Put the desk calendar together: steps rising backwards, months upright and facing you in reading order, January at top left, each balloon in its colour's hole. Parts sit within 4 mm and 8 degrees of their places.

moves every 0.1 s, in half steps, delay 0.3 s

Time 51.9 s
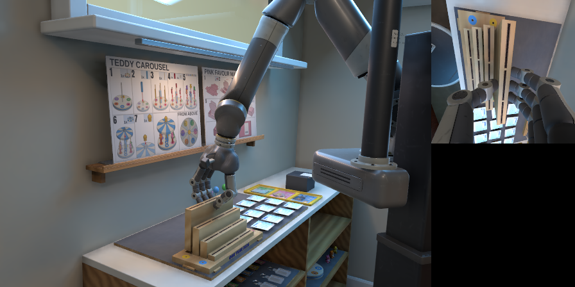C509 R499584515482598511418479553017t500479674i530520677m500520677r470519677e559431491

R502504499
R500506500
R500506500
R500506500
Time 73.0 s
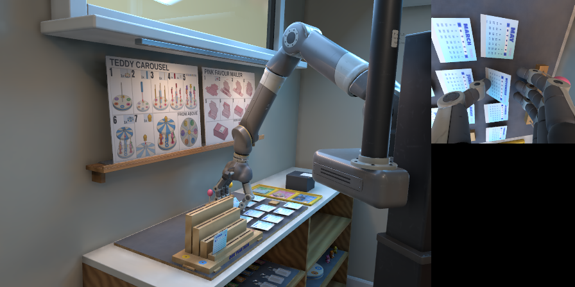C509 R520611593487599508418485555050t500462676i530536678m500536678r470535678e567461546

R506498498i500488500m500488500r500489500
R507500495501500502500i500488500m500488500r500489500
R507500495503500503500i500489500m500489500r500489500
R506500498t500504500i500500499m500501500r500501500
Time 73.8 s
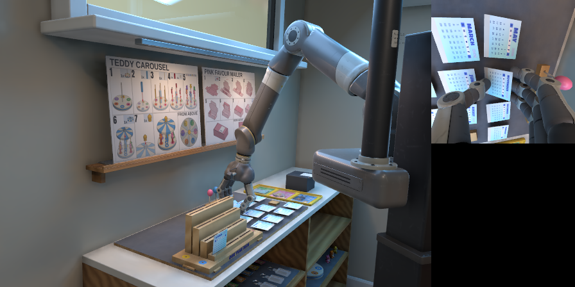C509 R521610592485598510418482555036t500465676i530523677m500524678r470524678e569460546

R505500496t500511500i500496500m500496500r500496500
R507496495500500500500t500499500i500499500m500499500r500499500
R507490495499500498500t500499499i500499500m500498500r500499500
R510484493498500496500t500503498i500496499m500495499r500496499
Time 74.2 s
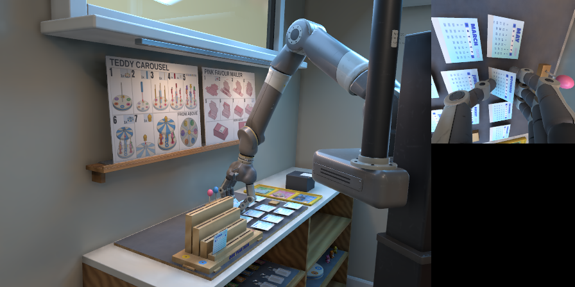C509 R523611591483598511419480555020t500476675i530519678m500519678r470519678e570459546

R512480493496500495500t500504499
R515478489496500495500t500505501i500496500m500496500r500496500
R515480489t500501502i500497501m500497501r500497501
R514482492499500498500t500502501i500497501m500497501r500497501
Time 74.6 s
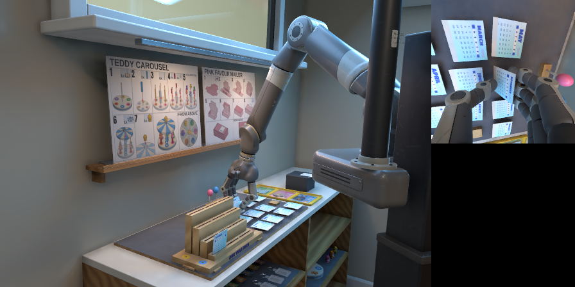C509 R525607590485598510418482555014t500478674i530515677m500515677r470516677e571456544

R514486492t500504500i500496500m500496500r500496500
R509490496t500505500i500495500m500495500r500495500
R504492498i500495500m500495500r500495500
Rt500504500m500497500r500496500
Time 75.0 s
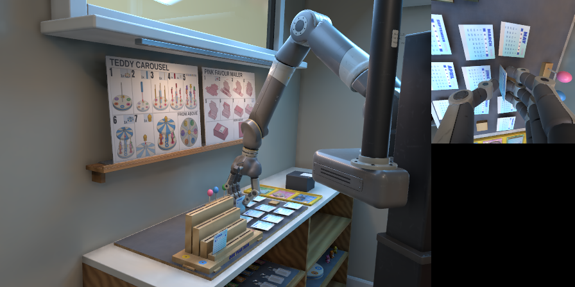C509 R528603587487599509418484555007t500481676i530512678m500511678r470512678e573452542

Rt500505500r500497500
R500494500
R500488500t500501499m500498499r500499499
R500480500t500504498i500497499m500496499r500497499
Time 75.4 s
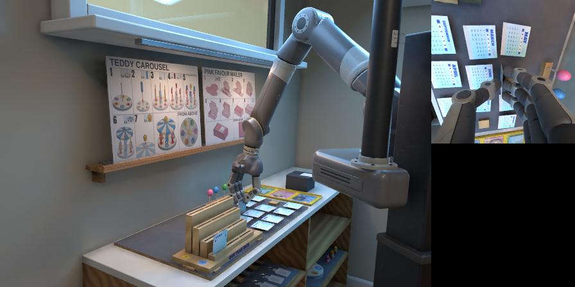C509 R529602587487599509418484555000t500485676i530507678m500507678r470508678e574451541

R500476500t500506497i500495498m500495498r500496498
R500484500i500496498
Rt500507497i500496498m500495498
Rr500496499
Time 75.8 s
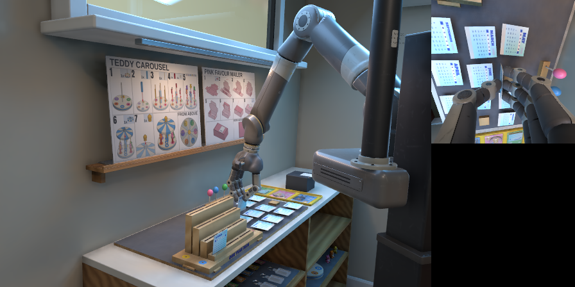C509 R529598587487599509418484555000t500486676i530507678m500506678r470507678e575448540

hold
R501498497i500497499
R503488488
R506478473
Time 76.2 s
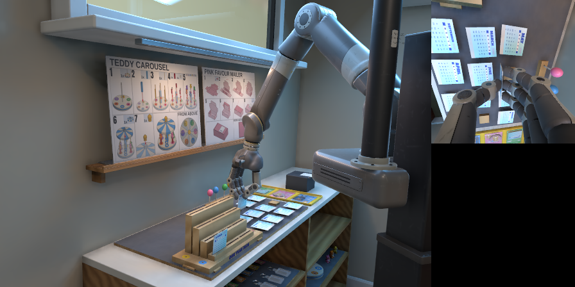C509 R529598587487599509418484555000t500486675i530506677m500506678r470506678e575448540

R512480442502500499500
R516488412503500497500
R518492396503500497500
R521492393503500497500
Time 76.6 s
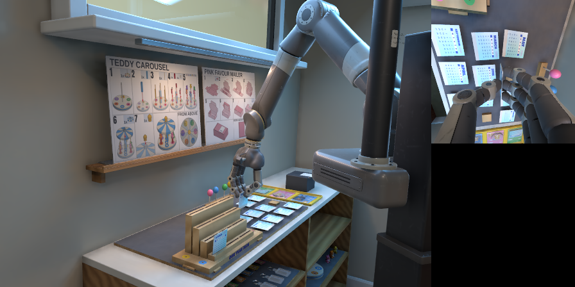C509 R530595581487599509418484555000t500486675i530506678m500506678r470506678e576443535

R524492394503500497500
R521494393503500497500
R508494394503500497500
R496496395
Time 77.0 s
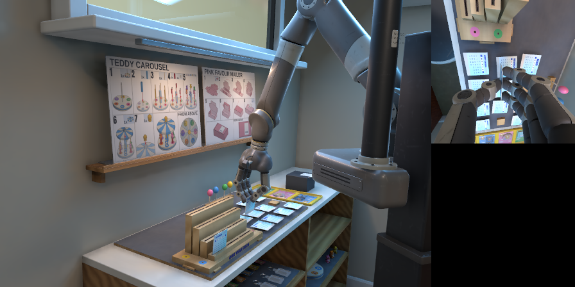C509 R535593557489599512418484554000t500486675i530506678m500506678r470506678e572435520

R479498398501500497500e466488423
R465500400e465494424
R451500403e465500424
R442500407e466504427
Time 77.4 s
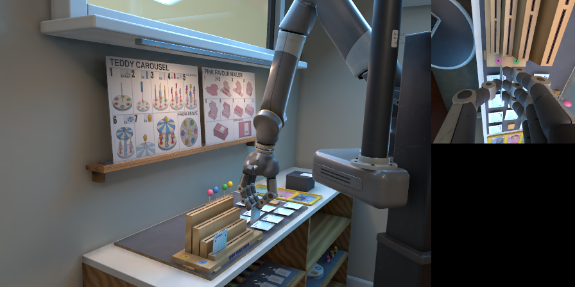C509 R534592534490599514418484554000t500486675i530506678m500506678r470506678e565430502

R439502411e470508432
R444504415e475510437
R457506436e478512450
R472508460502500499500e481512467
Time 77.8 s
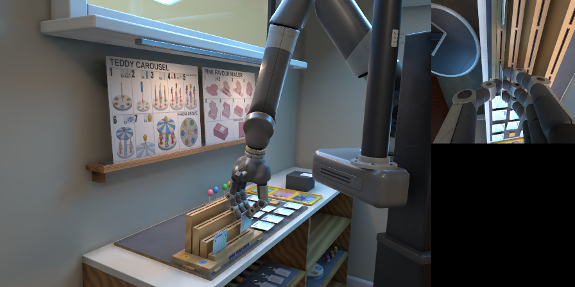C509 R522592513491599514417485554000t500486675i530506678m500506678r470506678e557431485

R487508480e487508484
R494504492e496504495
hold
hold
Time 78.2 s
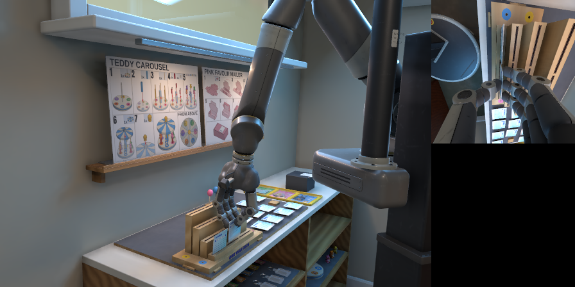C509 R515594503492598515417485554000t500486675i530506678m500506678r470506678e553433477

hold
hold
hold
hold
R498502496504498498500
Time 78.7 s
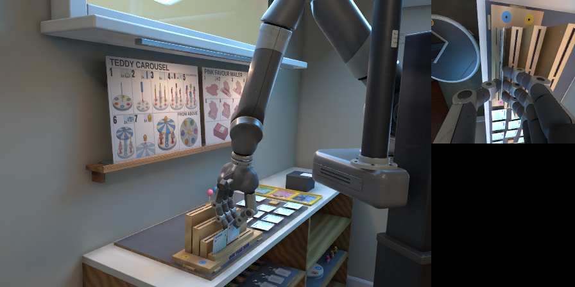C509 R515594503491598515417485554000t500486675i530506678m500506678r470506678e553433477

R498506496506498498500
R498506496
R499506498502500499500
R500504500502500499500
R499504498
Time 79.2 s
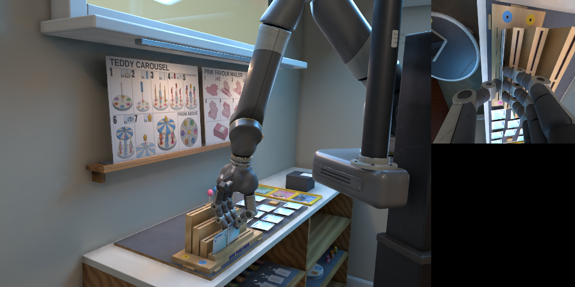C509 R515595502492598517417484553000t500486675i530506678m500506678r470506678e552435473

R497502497
R497504499498500501500
R501506502493500503500
R505508507490500507500
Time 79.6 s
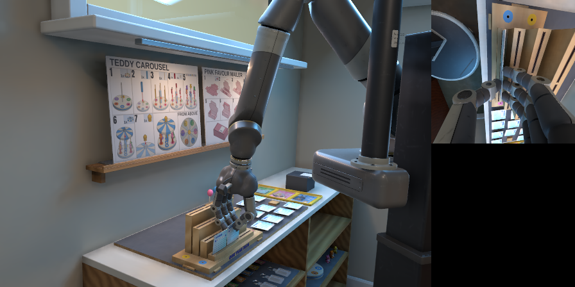C509 R514595502493598518417484553000t500486675i530506678m500506678r470506678e551436472

R506508508488500507500
R506506508488500507500
hold
R501502502497500503500
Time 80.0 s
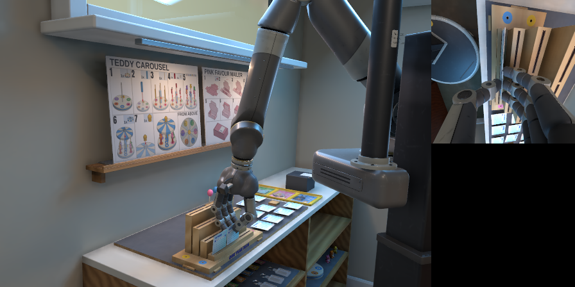C509 R515597503489599512417484554000t500486675i530507678m500506678r470506678e551435481

hold
hold
Rt500506498m500497499
R502500499t500502499i500499499m500499499r500499499
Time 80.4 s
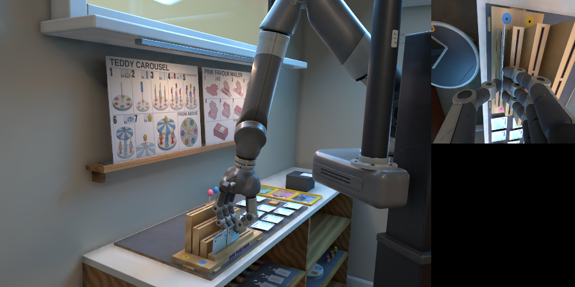C509 R515597503486599509418484555000t500486675i530507678m500506678r470506678e552435486

Rt500499500i500501500m500501500r500501500
Rt500498500i500502500m500502500r500502500
Rt500497500i500503500m500503500r500503500
Rt500496500i500504500m500504500r500504500
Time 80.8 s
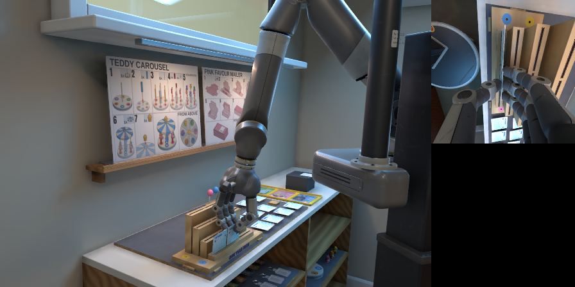C509 R515597503486599509418484555000t500485676i530508678m500507678r470507678e552435486

Rt500497500i500505500m500505500r500505500
Rt500499500i500505500m500505500r500506500
Rt500501500m500504500r500504500
R502498499
R504498498
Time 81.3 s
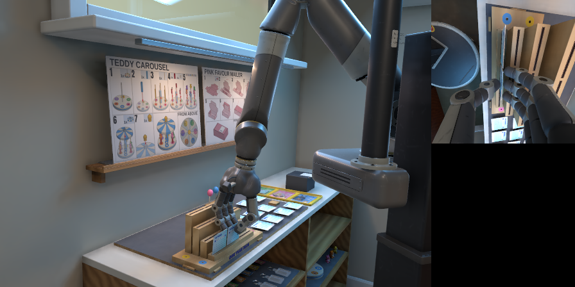C509 R515598503486599509418484555007t500481676i530512678m500512678r470512678e552435486

hold
R502500499
hold
hold
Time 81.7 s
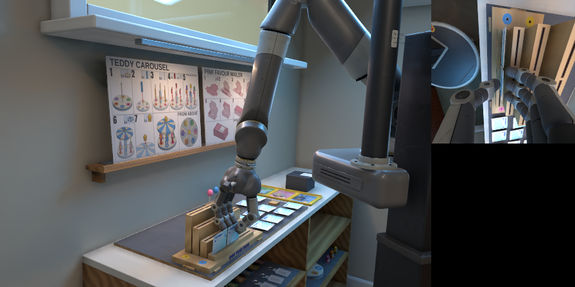C509 R516597503486599509418484555009t500482676i530515678m500515678r470515678e553435486

R502482499
R503464503
R516456521
R531458546t500496500i500505500m500505500r500505500
R544472570t500487500i500513500m500513500r500513500
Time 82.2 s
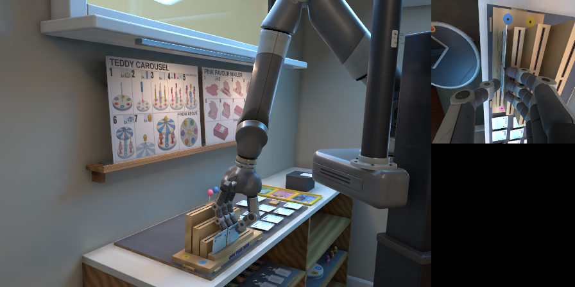C509 R516595503486599509418484555009t500483676i530515678m500515678r470515678e557432486

R556486585t500480500i500518500m500518500r500518500e542486551
R561492591i500516500m500516500r500516500e538492551
R560492594e541494554
R557494595e540500552
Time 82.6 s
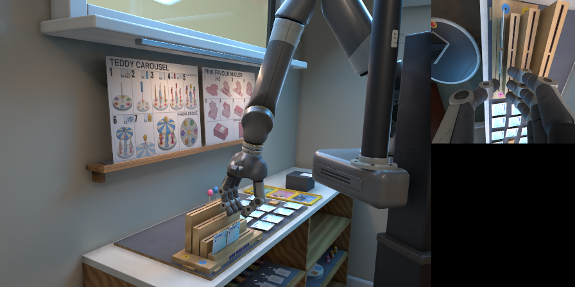C509 R524587515486599509418484554024t500476676i530523678m500523678r470523678e568427495

R549498597e536504552
R539502599e530510559
R528506605e523518562
R515512609e513526564
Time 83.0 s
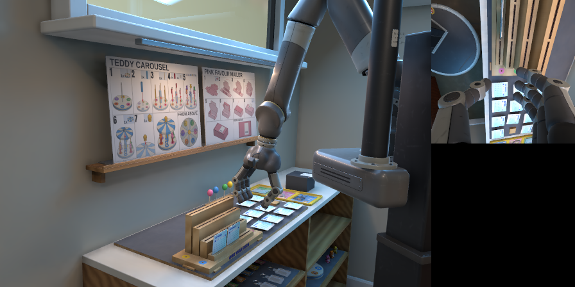C509 R536586535486599508418484555050t500463676i530535678m500535678r470535678e577427508

R502516610e505534566
R493520610502502499500e499538564
R488520608
R485520607
